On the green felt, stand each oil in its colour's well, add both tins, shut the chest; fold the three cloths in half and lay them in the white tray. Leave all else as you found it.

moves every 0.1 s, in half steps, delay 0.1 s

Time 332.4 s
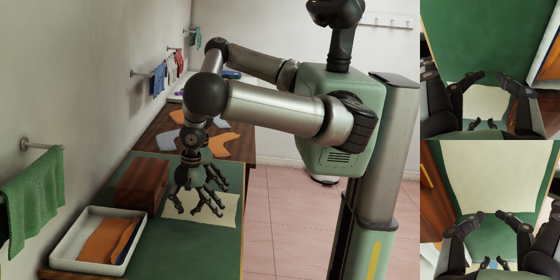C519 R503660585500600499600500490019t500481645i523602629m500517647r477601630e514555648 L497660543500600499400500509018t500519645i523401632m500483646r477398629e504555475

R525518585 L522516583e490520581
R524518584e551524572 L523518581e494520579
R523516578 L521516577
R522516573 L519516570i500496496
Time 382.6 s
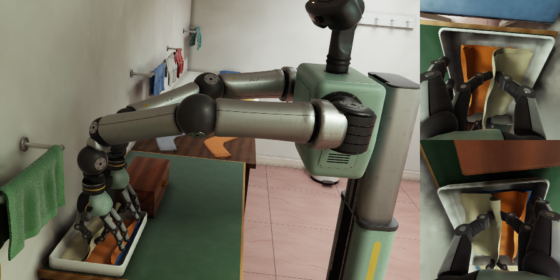C519 R439671554495600500599505491000t500500643i523578645m500518645r477587642e507575586 L437671509504600500401504510000t500516644i523422645m500499645r477422645e501571487

L507500501
L507500501
hold
hold
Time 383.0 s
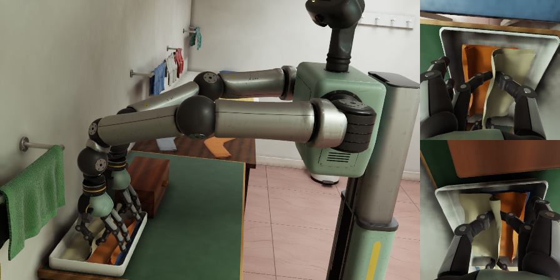C519 R439672554495600500599505491000t500500643i523578645m500518645r477587642e507575587 L438671509505600499401505510000t500516644i523422645m500499645r477422645e501571487

hold
R506498502
hold
R509498502 L507498501
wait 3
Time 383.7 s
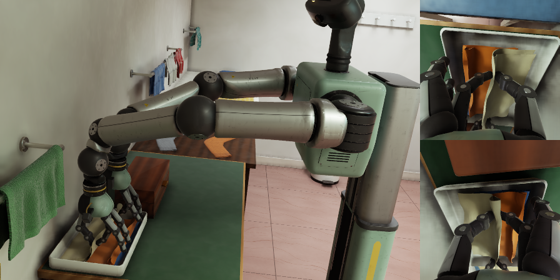C519 R439672554495600500599505491000t500500643i523578645m500518645r477587642e507575587 L438671509505600499401505510000t500516644i523422645m500499645r477422645e501571487

hold
hold
hold
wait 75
R508498503498500499500 L506498499500500497500
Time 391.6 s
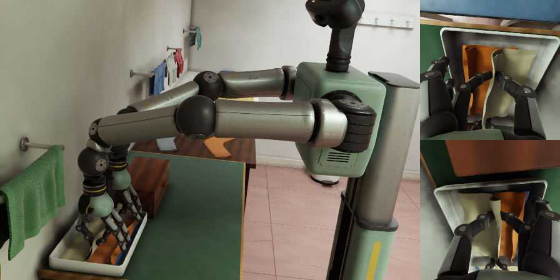C519 R439672554495600500599505491000t500500643i523578645m500518645r477587642e507575587 L438671509505600499401505510000t500516644i523422645m500499645r477422645e501571487

R509500502500500497500 L508500499
R512502504499500494500 L512504501500500497500
R516502502499500492500 L514506498499500494500
R516504502499502492500 L516508499498500493500
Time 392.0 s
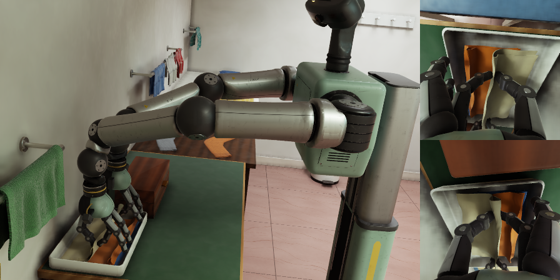C519 R441672554500600500600500491000t500500643i523578645m500518645r477587642e508576584 L439672509508600499401508509000t500516644i523422645m500499645r477422645e501572489

R516504502501500493500 L514508501499500494500t500489496
R513502503499500494500 L513504500499500494500
R512500501500500497500 L511500499
hold
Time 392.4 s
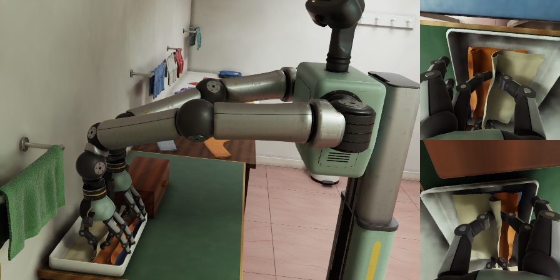C519 R442673553504600500599496491000t500500643i523578645m500518645r477587642e509579580 L441674509512599499401512510000t500516644i523422645m500499646r477422645e501574492

L507498501
hold
L504498501
hold
hold
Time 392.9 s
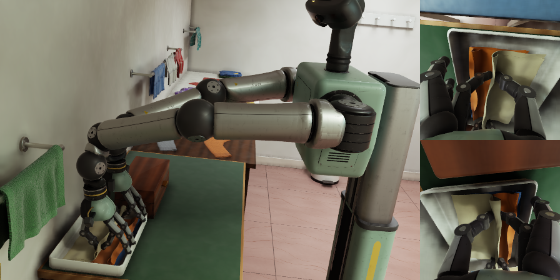C519 R442673553504600500599496491000t500500643i523578645m500518645r477587642e509579580 L441674509512599499401512509000t500516644i523422645m500499646r477422645e501574492

hold
hold
R508496503
R509496505
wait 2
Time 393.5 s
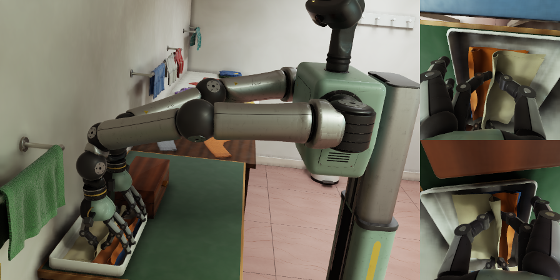C519 R443673553504600500599496491000t500500643i523578645m500518645r477587642e509579581 L441674509512599499401512510000t500516644i523422645m500499646r477422645e501574492

hold
Rt500509495m500486495r500503498 Li500499500m500516491r500499499
Rt500500498i500508496m500490497r500507495 Lt500494498i500492496m500506496r500491495
Rt500486501i500517491m500498500r500513490 Lt500502500i500482490m500491500r500481489
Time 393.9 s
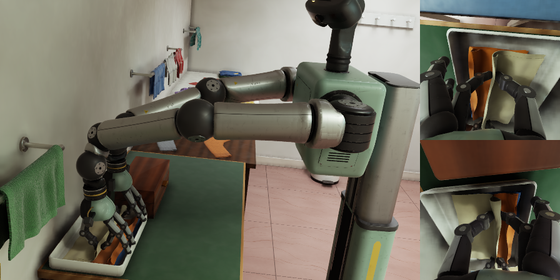C519 R443673553504600500599496491000t500500643i523579644m500518645r477588641e509578581 L441674509512599499401512509000t500516644i523420644m500498646r477421644e501574492

Rt500479502i500519488m500502502r500512491 Lt500506501i500482489m500482501r500482489
Rt500478502i500515490m500504502 Lt500507501i500487491m500481501r500487491
Rt500486501i500510492 Li500490492m500487501r500490492
Rt500494500r500504496 Lt500503500
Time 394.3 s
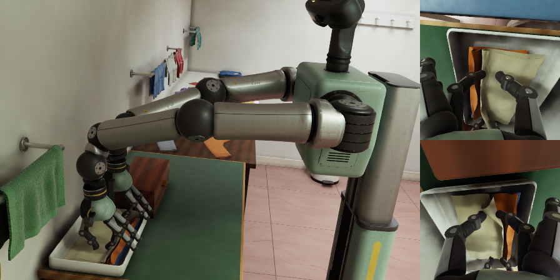C519 R443673553504600500599496491019t500482645i523599633m500519647r477598633e509578581 L441674509512599498401512509020t500520645i523403634m500483646r477403634e501574492

Rr500504496 Lt500501500m500499500
Lr500499499
hold
L507498501
R510498503 L510496500
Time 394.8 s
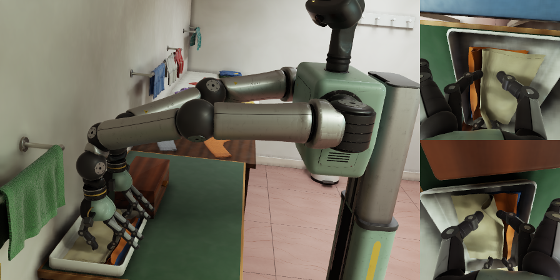C519 R443673553504600500599496491023t500479645i523602630m500520647r477599633e509578581 L441674509512599498401512509024t500522645i523398629m500480646r477397629e501574492

R513496503 L513494500
R518494503 L514494498500500503500
R520494503 L516494499
R519492502 L517492501500500503500
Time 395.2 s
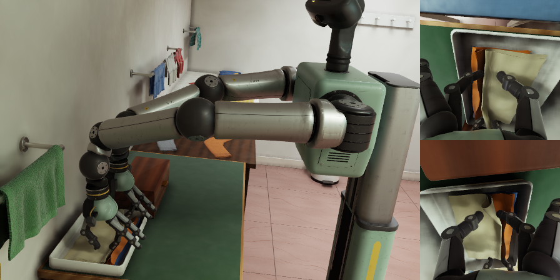C519 R445673553504600500599496491023t500479645i523602630m500520647r477599633e508577584 L443673509511599499401511509024t500522645i523398629m500480646r477397629e501572488

R519490502 L517492501500500503500
R519490502499500502500 L514488498500500503500
R519488502 L516486499500500503500
R520482500 L518480499500500503500
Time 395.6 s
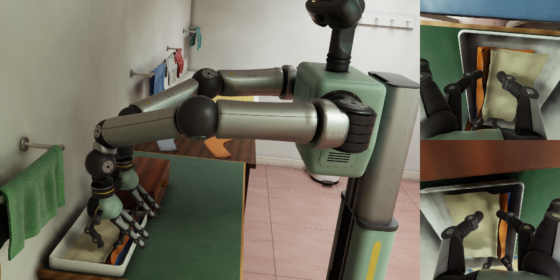C519 R448671553503600499600497491023t500479645i523602630m500520647r477599633e506573591 L445671508509600499401509510024t500522645i523398629m500480646r477397629e502569481

R523476500502500501500 L521474499500500503500
R527468501500500503500 L526466500501500506500
R531462499 L530462498501500506500
R533460500499500502500 L531458499501500506500
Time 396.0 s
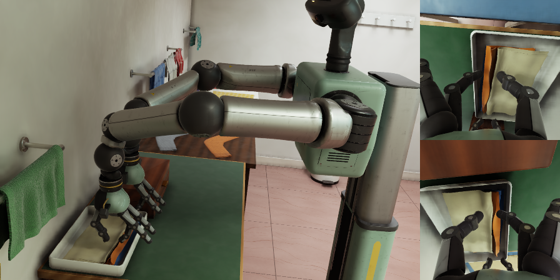C519 R453665553502600500600498491023t500479645i523602630m500520647r477599633e504566600 L450665508505600499401505510024t500522645i523398629m500480646r477397629e504563470

R531458499 L531460499
R528462499502500501500 L527464501500500503500
R526468500502500501500e503474510 L524468498500500503500
R521474499e504474508 L520474497500500503500
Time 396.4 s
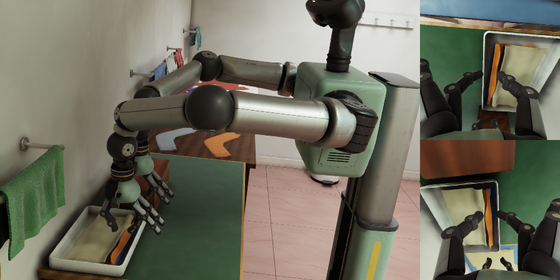C519 R459657552500600500600500491023t500479645i523602630m500520647r477599633e504560606 L456657507501600500400502510024t500522645i523398629m500480646r477397629e508558462

R517480501e502486504 L516480499500500503500
R512486501500500500500 L510486500
R507492501 L506492502
R504496501 L505496504
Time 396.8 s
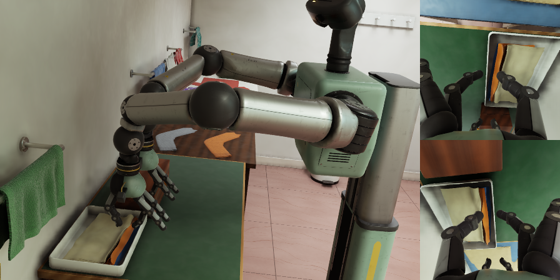C519 R461654552500600500600500491023t500479645i523602630m500520647r477599633e505557607 L458654507500600500400500510024t500522645i523398629m500480646r477397629e509556460

hold
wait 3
L502498501
R499500502
hold
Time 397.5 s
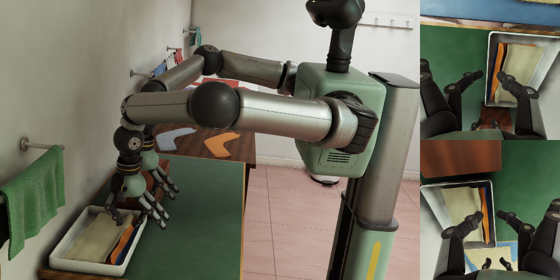C519 R461654552500600500600500491023t500479645i523602630m500520647r477599633e505557607 L458654507500600500400500510024t500522645i523398629m500480646r477397629e509556460

hold
L502498501t500501500m500499500
L502500501t500504500m500496500
L503504500t500508500m500492500
L501510498t500511500m500490500
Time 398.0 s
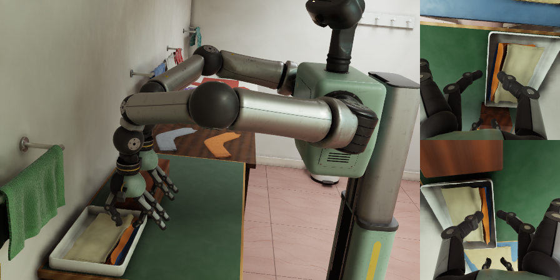C519 R461654552500600500600500491023t500479645i523602630m500520647r477599633e505557607 L458654507500600500400500510030t500525645i523398629m500476646r477397629e509556460

L499514494t500512500m500489500
L499518492t500512500m500488500
L499520492t500512500m500489500
L501522493t500508500
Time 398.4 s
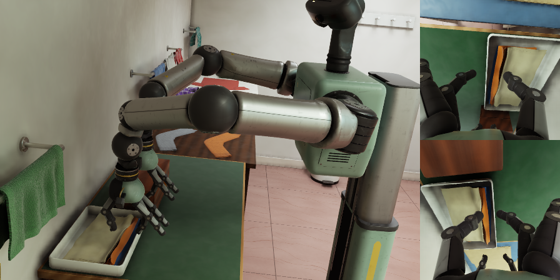C519 R461654552500600500600500491023t500479645i523602630m500520647r477599633e505557607 L457658506500600500400500510053t500536645i523398629m500465646r477397629e509558459

L501522493t500505500
L499522492
L499522492
L501522493
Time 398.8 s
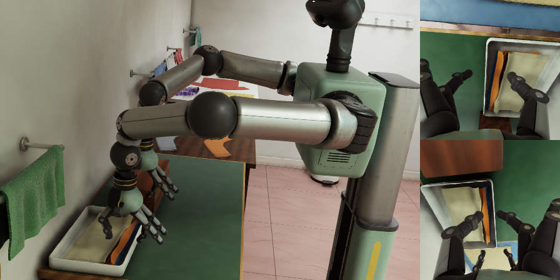C519 R461654552500600500600500491023t500479645i523602630m500520647r477599633e505557607 L457663504500600500400500510065t500542645i523398629m500459646r477397629e508561459

L501520493
L501516496
L501514498
L503512500
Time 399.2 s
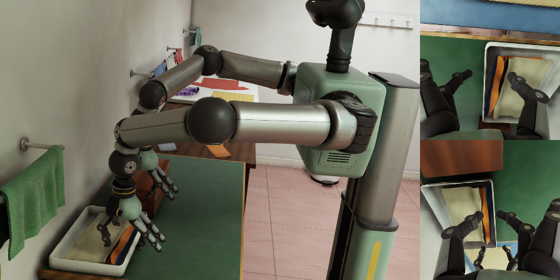C519 R461654552500600500600500491023t500479645i523602630m500520647r477599633e505557607 L456668502500600500400500510065t500542645i523398629m500459646r477397629e508564459

L503512500
L503510500
L504510501
L506510502
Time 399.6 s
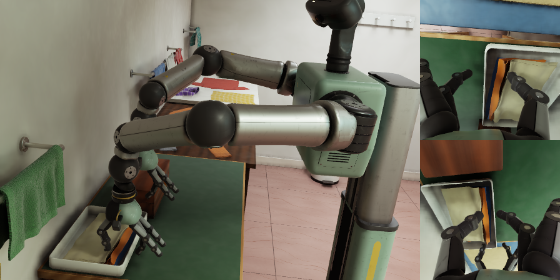C519 R461654552500600500600500491023t500479645i523602630m500520647r477599633e505557607 L456671502500600500400500510065t500542645i523398629m500459646r477397629e508566459

L507510501
L507508501
L507504501
L509504502
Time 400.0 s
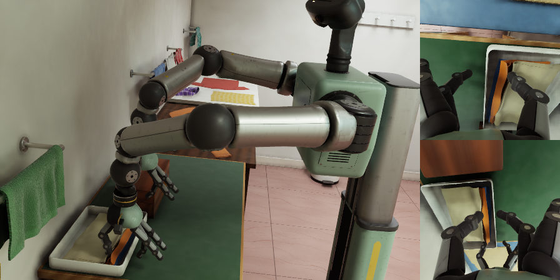C519 R461654552500600500600500491023t500479645i523602630m500520647r477599633e505557607 L457673502500600500400500510065t500542645i523398629m500459646r477397629e508567459

L509504502
L509504502
L507504501
L507504501
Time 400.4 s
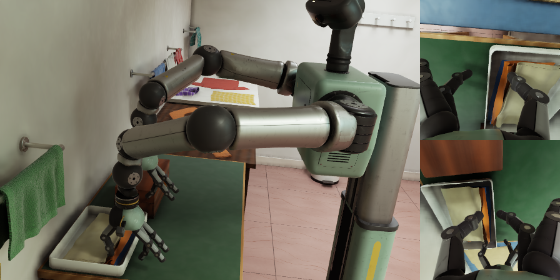C519 R461654552500600500600500491023t500479645i523602630m500520647r477599633e505557607 L459675502500600500400500510065t500542645i523398629m500459646r477397629e508568458

L510502500
L509502502
L506504502
L504504501
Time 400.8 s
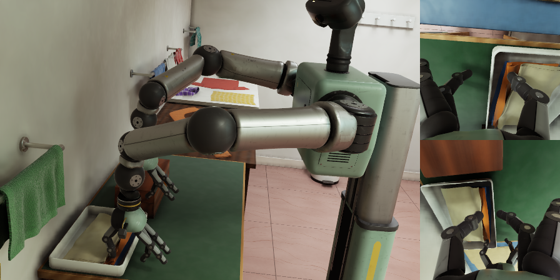C519 R461654552500600500600500491023t500479645i523602630m500520647r477599633e505557607 L460676502500600500400500510065t500542645i523398629m500459646r477397629e508568457

L504502501
hold
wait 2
L502494501
L502490501
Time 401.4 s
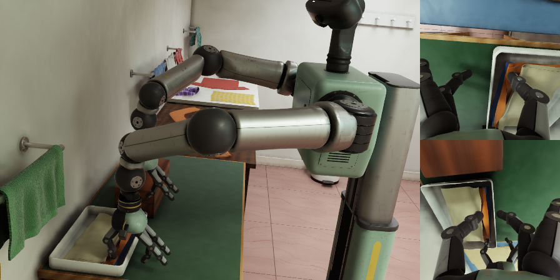C519 R461654552500600500600500491023t500479645i523602630m500520647r477599633e505557607 L460677501500600500400500510065t500542645i523398629m500459646r477397629e509569457

L503484502
L504476501e500484500
L503466500e500476503
L502462501
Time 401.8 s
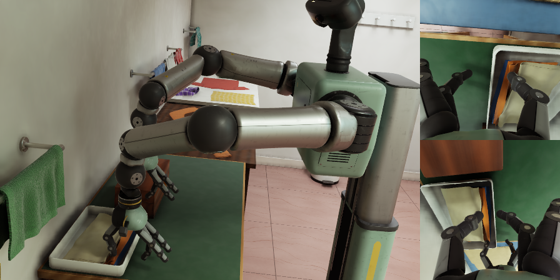C519 R461654552500600500600500491023t500479645i523602630m500520647r477599633e505557607 L460673501500600500400500510065t500542645i523398629m500459646r477397629e509565456

L502474501
L503492502
hold
hold
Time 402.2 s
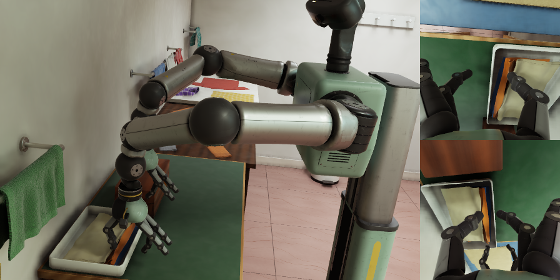C519 R461654552500600500600500491023t500479645i523602630m500520647r477599633e505557607 L460669501500600500400500510065t500542645i523398629m500459646r477397629e509563456

R506498502t500498500m500502500 L503494502t500502500m500498500
R510494500t500495500m500505500 L504488501t500505500m500495500
R514490501t500492500m500508500 L507480501t500509500m500492500
R520490503t500489500m500511500 L510472500t500511500m500490500
